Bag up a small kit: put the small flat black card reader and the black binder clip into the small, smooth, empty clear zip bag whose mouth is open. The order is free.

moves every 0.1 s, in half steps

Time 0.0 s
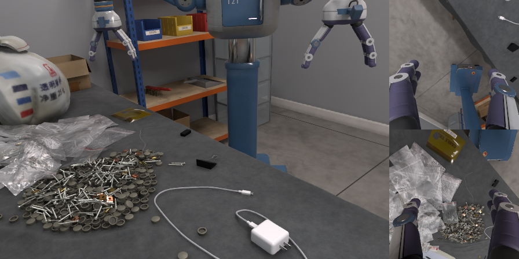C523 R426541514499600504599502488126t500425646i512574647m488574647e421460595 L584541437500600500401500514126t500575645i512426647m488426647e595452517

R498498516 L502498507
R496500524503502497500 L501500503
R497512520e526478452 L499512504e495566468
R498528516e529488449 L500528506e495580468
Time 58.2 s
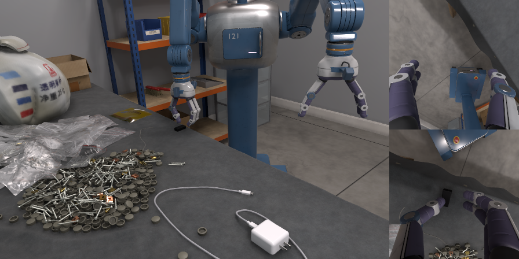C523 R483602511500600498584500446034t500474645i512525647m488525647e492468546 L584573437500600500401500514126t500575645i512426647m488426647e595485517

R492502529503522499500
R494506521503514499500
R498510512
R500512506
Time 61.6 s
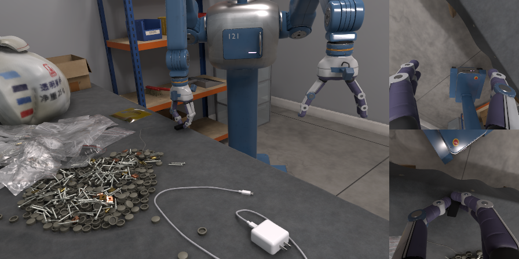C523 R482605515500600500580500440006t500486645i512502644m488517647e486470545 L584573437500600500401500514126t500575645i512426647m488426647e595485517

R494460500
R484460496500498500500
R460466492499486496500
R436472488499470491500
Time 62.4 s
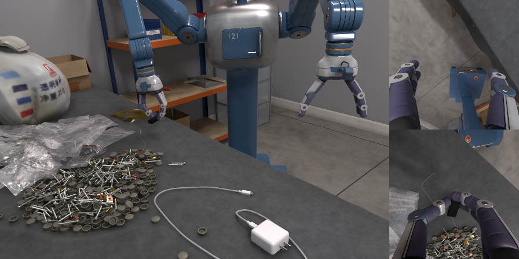C523 R458594507510599497595490472006t500486645i512502644m488517647e442476567 L584573437500600500401500514126t500575645i512426647m488426647e595485517

R376494472494456504500
R378500473497460508500
R386508474500466511500
R394510474502470513500
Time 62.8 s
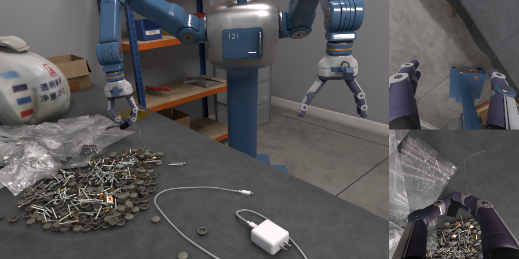C523 R429595498507600497600493504006t500486645i512502644m488517647e431486570 L584573437500600500401500514126t500575645i512426647m488426647e595485517

R411514476503476514500t500505498m500490496
R433518480504484512500
R455524484504490508500
R472526488
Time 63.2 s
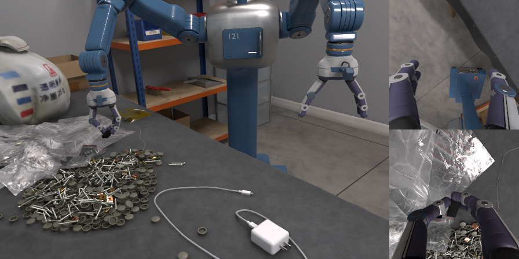C523 R416600493501600500599499515007t500486645i512502644m488516646e433491560 L584573437500600500401500514126t500575645i512426647m488426647e595485517

R486530493
R493528495
R498516499
R501502504
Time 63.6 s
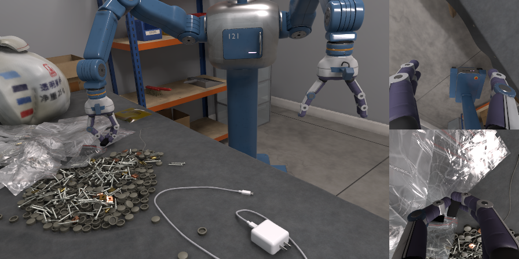C523 R415605490500600500599499515007t500486645i512502644m488516646e435495554 L584573437500600500401500514126t500575645i512426647m488426647e595485517

hold
hold
R500498506501514504500
R499500504502526507500
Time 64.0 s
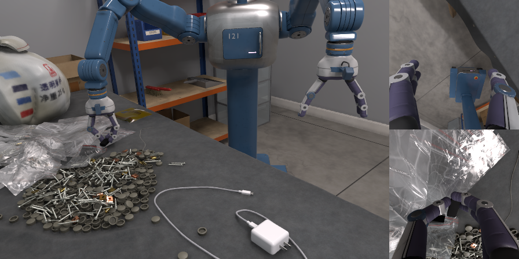C523 R415606490499600500600501509007t500486645i512502644m488516646e435495554 L584573437500600500401500514126t500575645i512426647m488426647e595485517

R499500502502530507500
R499500502502530507500
R500498500501522504500
R498498499501510504500
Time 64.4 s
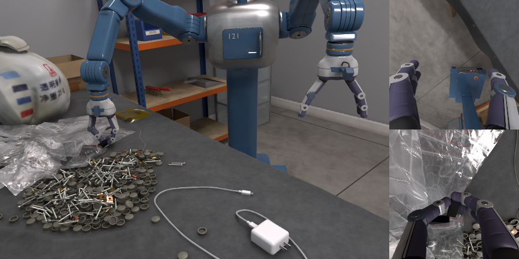C523 R415606488495600502599505491007t500486645i512502644m488516646e437495551 L584573437500600500401500514126t500575645i512426647m488426647e595485517

R498498499501506503500
R498498499501504503500
R497496501
R497496503
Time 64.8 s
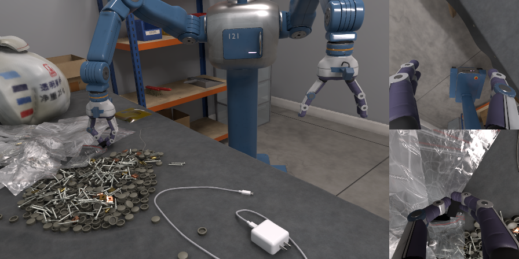C523 R415606487494600502599507489007t500486645i512502644m488516646e439495549 L584573437500600500401500514126t500575645i512426647m488426647e595485517

R497496503
R497498501
R503498503501500498500
R507498505499498497500
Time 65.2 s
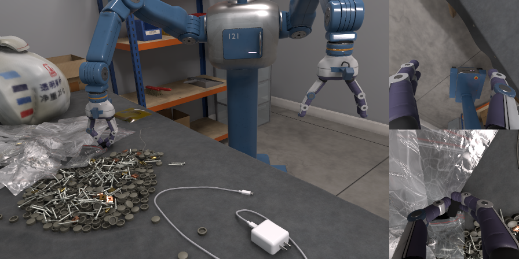C523 R415606485495600502599505490007t500486645i512502644m488516646e440496548 L584573437500600500401500514126t500575645i512426647m488426647e595485517

R506496506497494497500
R504496506498492495500
R501498504499488496500
R495498502499486497500
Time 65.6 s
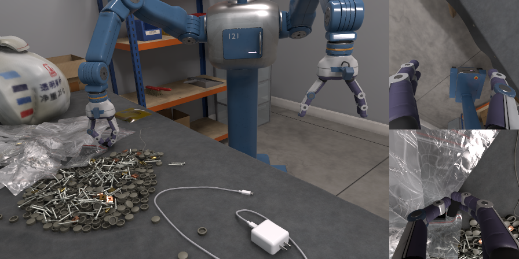C523 R416607485498600501600502498007t500486645i512502644m488516646e439496548 L584573437500600500401500514126t500575645i512426647m488426647e595485517

R494496504499490497500
R497496508500496500500
R499496508
hold
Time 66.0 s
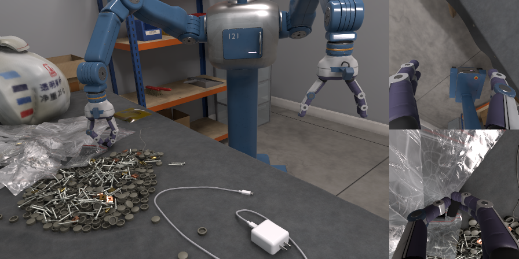C523 R416606484498600500600502501007t500486645i512502644m488516646e439496548 L584573437500600500401500514126t500575645i512426647m488426647e595485517

hold
hold
R498496506500496500500
R494496504501492498500
R493498502501490498500
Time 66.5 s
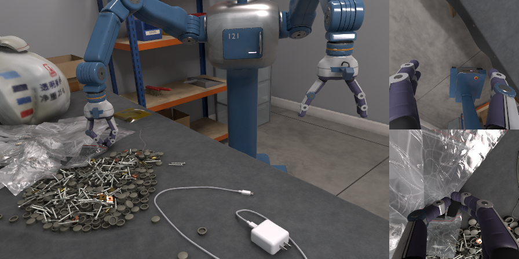C523 R415606484499600500600501504007t500486645i512502644m488516646e439497548 L584573437500600500401500514126t500575645i512426647m488426647e595485517

R495498502499488497500
R495498502498490499500
R495498502499494502500
R495496502501494503500
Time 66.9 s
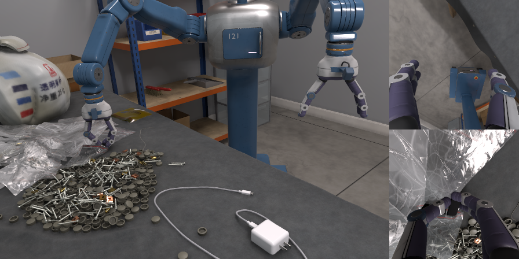C523 R414607483500600499599500512007t500486645i512502644m488516646e439498547 L584573437500600500401500514126t500575645i512426647m488426647e595485517

R496496501502494501500
R497498501500496500500
hold
R499498508
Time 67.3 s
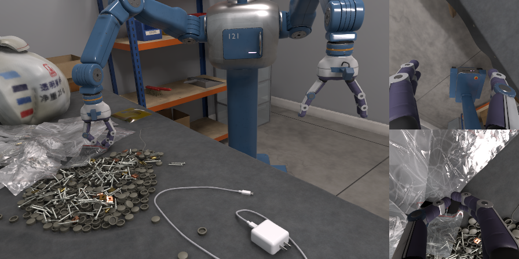C523 R414607481500600500599500515007t500486645i512502644m488516646e440499546 L584573437500600500401500514126t500575645i512426647m488426647e595485517

hold
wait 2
Rt500502499m500495498
Rt500501500m500499500
Rt500498500i500502500m500502500
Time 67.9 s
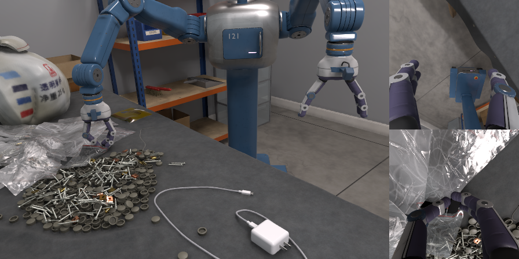C523 R414607481500600500599500515007t500485645i512502644m488516646e440499546 L584573437500600500401500514126t500575645i512426647m488426647e595485517

Rt500496500i500505500m500504500
Rt500493500i500515501m500507500
Rt500493500i500515502m500507500
Rt500496500i500513502m500501500
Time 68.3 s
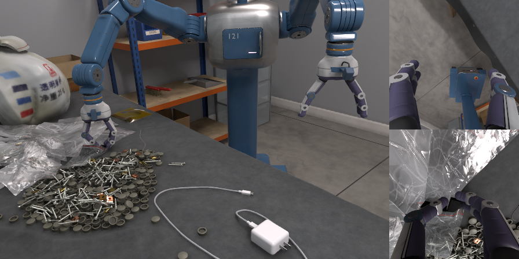C523 R414607481500600500599500515022t500479645i512513645m488523647e440499546 L584573437500600500401500514126t500575645i512426647m488426647e595485517

Rt500499500i500508502
hold
hold
R500484513t500490500i500511500m500509500
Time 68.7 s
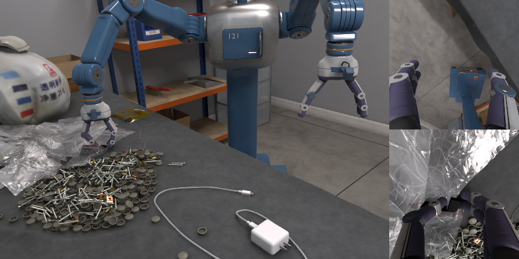C523 R414607481500600500599500515026t500478645i512520646m488521646e440499546 L584573437500600500401500514126t500575645i512426647m488426647e595485517

R501472520m500510500
R501468522
R499472519500504500500
R496478516496522494500
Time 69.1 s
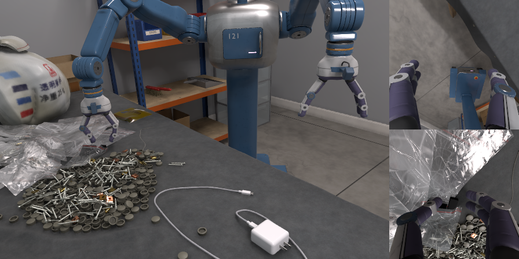C523 R414602484500600499599500515045t500468645i512530646m488530646e438495550 L584573437500600500401500514126t500575645i512426647m488426647e595485517

R496482511490542488500
R494488511484560479500
R492488510482572474500
R492490510483578470500
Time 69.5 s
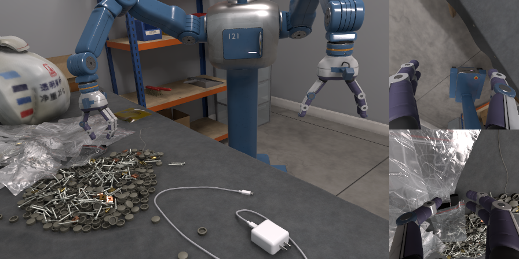C523 R414599484511598486596485475046t500468645i512531646m488531646e431495559 L584573437500600500401500514126t500575645i512426647m488426647e595485517

R495492509485584465500
R495492509487588459500
R494492511489588455500
R495494513490586452500
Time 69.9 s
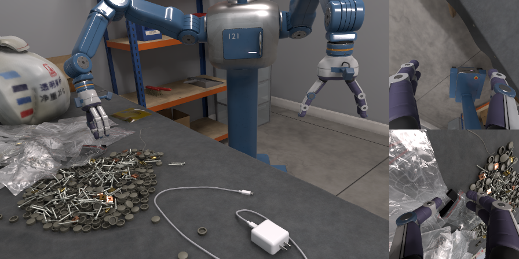C523 R413598483524590464553457427046t500468645i512531646m488531646e422500571 L584573437500600500401500514126t500575645i512426647m488426647e595485517

R495496513490580452500
R498496512492576450500
R499496515496566452500
R500496517497556454500
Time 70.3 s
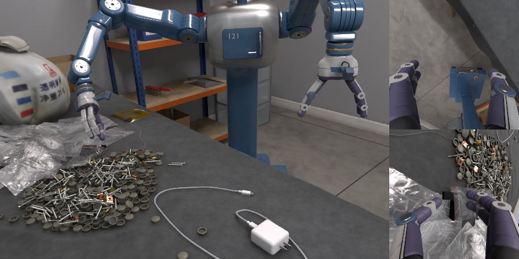C523 R412599482529578444490445417046t500468645i512531646m488531646e416508583 L584573437500600500401500514126t500575645i512426647m488426647e595485517

R500496517497546463500
R502498518493528478500
R503502520489514494500
R505502521487506500500
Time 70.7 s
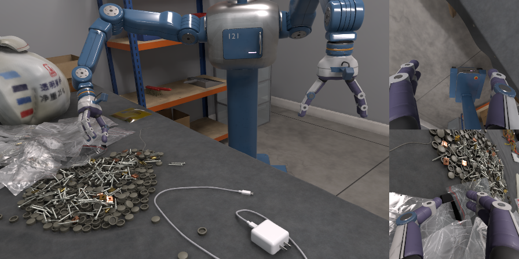C523 R411601481529569434462445426046t500468645i512531646m488531646e414514588 L584573437500600500401500514126t500575645i512426647m488426647e595485517

R503502520487506502500
R502498518
R502492513
R502486507
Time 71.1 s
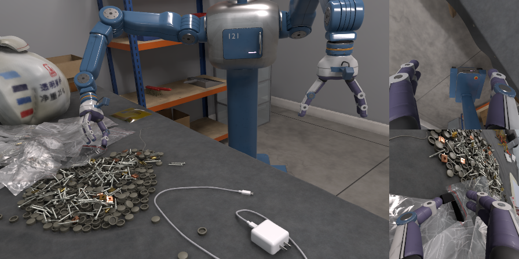C523 R411603480526565429460440430045t500469645i512531646m488531646e414516587 L584573437500600500401500514126t500575645i512426647m488426647e595485517

R499488502501502503500t500499501
R498488499
R499488497
R498490495
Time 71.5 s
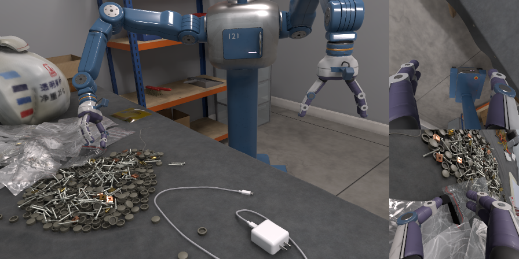C523 R410603476525566429460440431046t500468646i512531646m488531646e416512581 L584573437500600500401500514126t500575645i512426647m488426647e595485517

R498492495
hold
Rt500499500
hold
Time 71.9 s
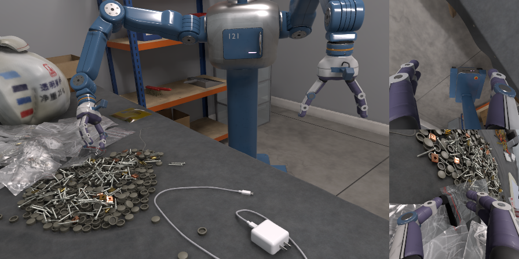C523 R410603474525566429460440431046t500468646i512531646m488531646e417511577 L584573437500600500401500514126t500575645i512426647m488426647e595485517

hold
R498492512
Rt500499500
hold
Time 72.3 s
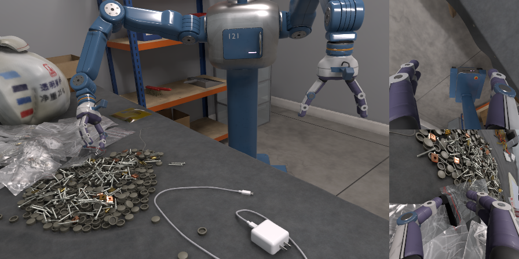C523 R410603474525565429460440431046t500468646i512531646m488531646e417510577 L584573437500600500401500514126t500575645i512426647m488426647e595485517

Rt500499500
hold
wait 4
R500490513 L500502506
Re512502466 L500510506e495556473
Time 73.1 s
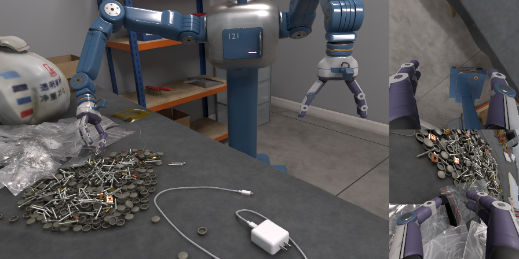C523 R410603474525565429460440431046t500467645i512531646m488531646e417510577 L584574437500600500401500514126t500575645i512426647m488426647e595485517

R499490515e511510474 L501516504e495566473
Re509514480 L501522504e497572473
R499488515t500501500e509514482 L501526504e497576473
R500488517e509518486 L502532505e497580473
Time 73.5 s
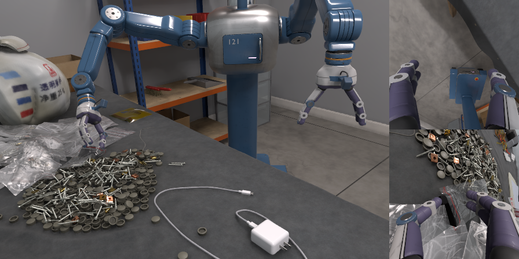C523 R410603474525566429460440431046t500468645i512531646m488531646e416515581 L584579437500600500401500514126t500575645i512426647m488426647e595490516

R502488518501500498500e509520488 L502536505e497582473
Re509522488 L501538504e495584473
R503490520e508522490 L500538506e495586473
R505490521500498500500e508520490 L500536506e497584473
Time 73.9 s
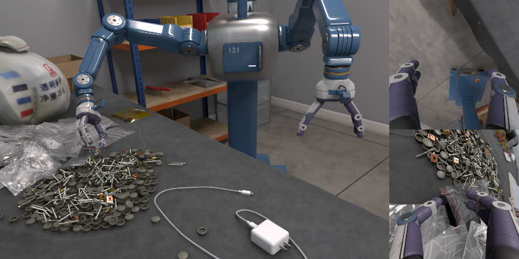C523 R410603474526565429460440431046t500468645i512531646m488531646e415523586 L584587437500600500401500514126t500575645i512426647m488426647e595499516

Re509520488 L501536504e497584473
Re509518488 L501534504e497582473
R505492521e509514486 L501532504e496578475
Re509506482 L501524504e496570475
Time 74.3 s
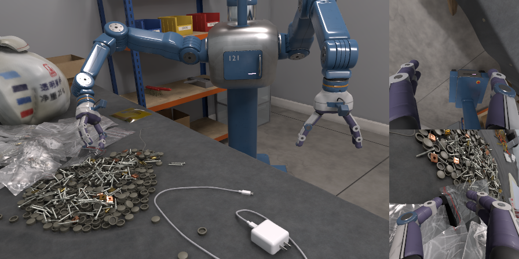C523 R410603474526566429461440430046t500468645i512531646m488531646e415531590 L584596437500600500401500514126t500575645i512426647m488426647e595507516

R506492524502500501500e510498478 L501518504e496564475
Re509492476 L502512507e496556475
R507492522
L501500504
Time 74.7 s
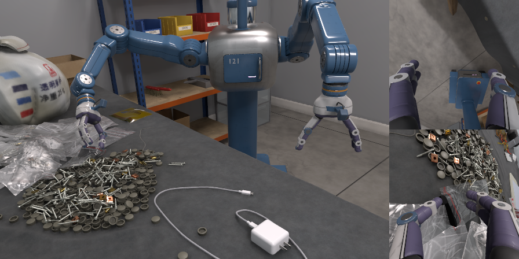C523 R410603474526566430461441430046t500468645i512531646m488531646e415534591 L584598437500600500401500514126t500575645i512426647m488426647e595510516

hold
hold
hold
hold
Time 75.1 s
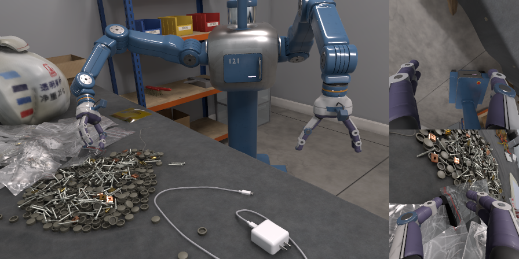C523 R410603474526566430461441430046t500468645i512531646m488531646e415534591 L584598437500600500401500514126t500575645i512426647m488426647e595510516

hold
hold
hold
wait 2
R508496531506510500500t500505500i500495500m500495500
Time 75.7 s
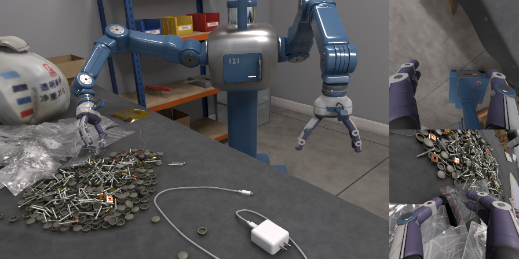C523 R410603474526566430461441430046t500468645i512531646m488531646e415534591 L584598437500600500401500514126t500575645i512426647m488426647e595510516

R509498535512520502500
R507496534511524504500t500504500
R504494531511526504500i500499500m500499500
R503494527511528504500t500505499i500497499m500496499
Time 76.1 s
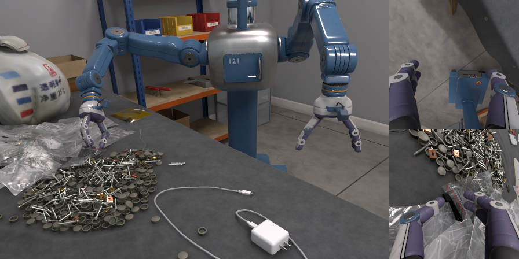C523 R410604476513573432451445432036t500473645i512526646m488527646e414536595 L584598437500600500401500514126t500575645i512426647m488426647e595510516

R504496523513526505500t500502500i500499500m500499500
R503496522513526505500t500504499i500496499m500496499
R501496520511526504500t500498501i500500501m500500501
R500498517511526504500
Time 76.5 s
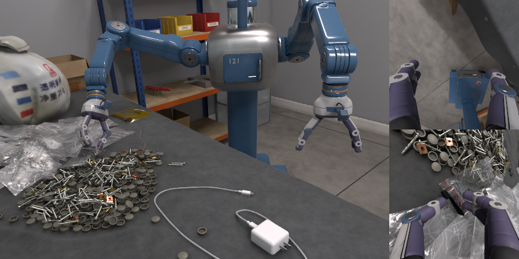C523 R409604476497578438440449439030t500477645i512524646m488524646e416529592 L584598437500600500401500514126t500575645i512426647m488426647e595510516

R500500517511526504500
R501498515511526504500
R501500515512524502500
R502502513509518499500
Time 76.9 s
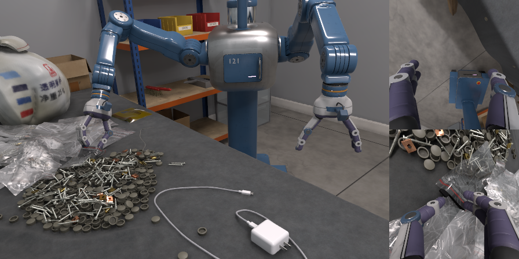C523 R408604477485582445432451446034t500474646i512525647m488525647e421519585 L584598437500600500401500514126t500575645i512426647m488426647e595510516

R500502511505510493500
R500502513503506491500
R500502513503504491500t500499500
hold
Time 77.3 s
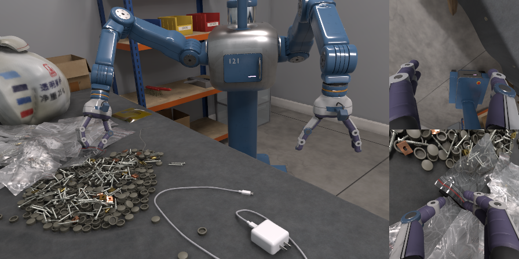C523 R408605477486585450425458449033t500475646i512525647m488525647e423517582 L584598437500600500401500514126t500575645i512426647m488426647e595510516

R502500511t500498500
R502500511501500498500
hold
hold
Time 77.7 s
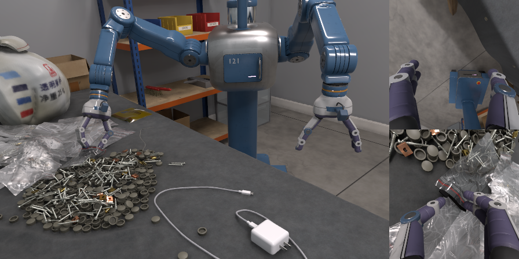C523 R408605477487586450425459449033t500475645i512525647m488525647e423517582 L584598437500600500401500514126t500575645i512426647m488426647e595510516

Rt500497501
hold
R502498513499498502500t500499501i500499500m500499500
R500496517494486517500t500503499i500496499m500496499
R499492519491472531500t500507498i500494498m500494498
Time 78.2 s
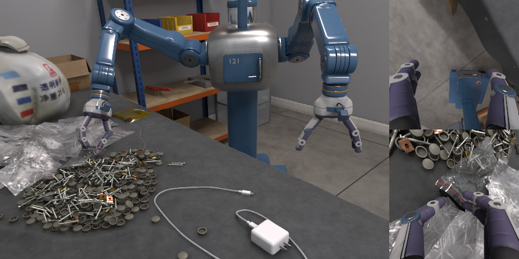C523 R408604477483583447432451445031t500476645i512523646m488523647e422518584 L584598437500600500401500514126t500575645i512426647m488426647e595510516

R500492517497468531500t500509497i500492498m500492498
R500492513505470527500t500508498
R503494510509472527500t500497501i500502501m500502501
R503496510510472525500t500495502
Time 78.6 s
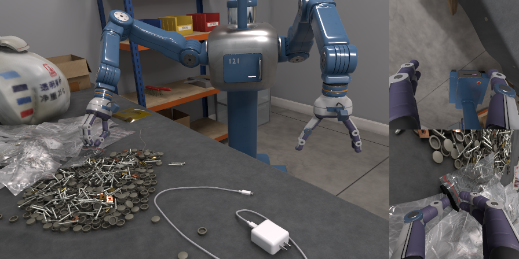C523 R408603477478581445458441431021t500481644i512519646m488519646e421520586 L584598437500600500401500514126t500575645i512426647m488426647e595510516

R501498509510472525500t500494502
R501498509510472525500
R501500509512472526500
R501500509512472526500
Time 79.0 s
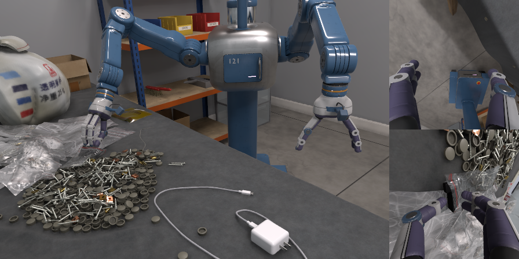C523 R408603477475580446486442420028t500477645i512522646m488522646e423517584 L584598437500600500401500514126t500575645i512426647m488426647e595510516

R501502509510472525500
R501502509510472525500
R501504509510472525500
R500506506512472526500
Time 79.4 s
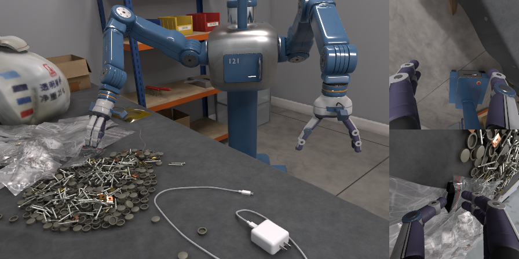C523 R409604476472579446511447416028t500477645i512522646m488522646e424516582 L584598437500600500401500514126t500575645i512426647m488426647e595510516

R498506506518476519500
R498504506522482515500
R498502506522486510500
R498502506519486507500
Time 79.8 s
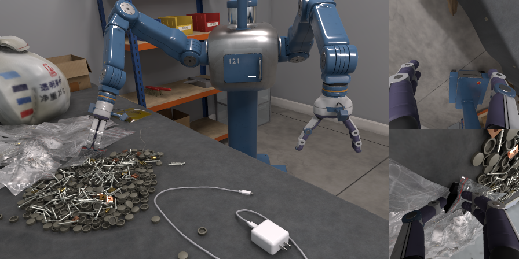C523 R408605476470583453529462412028t500477645i512522646m488522646e429511575 L584598437500600500401500514126t500575645i512426647m488426647e595510516

R497502508511480504500
R495500507503472503500
R493500508499472502500
R493502508499474502500
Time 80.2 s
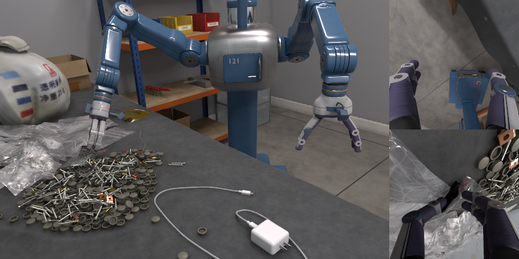C523 R407605475477584451548466419028t500477645i512522646m488522646e427513576 L584598437500600500401500514126t500575645i512426647m488426647e595510516

R497502509497478501500
R498500510497482503500
R500500511497488503500
hold
